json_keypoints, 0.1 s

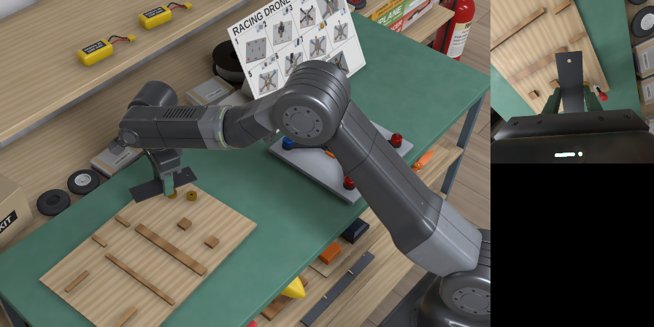R 690 188 970, 1 0 -100, 96 -29 1, 43. Base. Camera -73 733 2004, 47 -50 -73, -72 -70 1
{"arm": {"points": [689.5, 188.5, 1090.0, 660.3, 197.7, 969.8, 720.3, 179.3, 970.2]}, "base": [0.0, 0.0, 0.000]}

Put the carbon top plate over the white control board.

{"arm": {"points": [672.3, 135.3, 1090.0, 649.0, 146.5, 969.9, 696.8, 123.7, 970.2]}, "base": [0.1, 0.2, 0.000]}
